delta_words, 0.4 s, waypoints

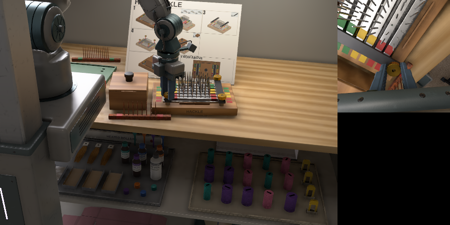R 9 648 1262, 1 100 0, 60 0 -80, 26. Base. Camera 716, 1 49 87, 100 -2 0

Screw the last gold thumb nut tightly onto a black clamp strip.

R left 2 down 2 ccw 1 open 10 B500500500
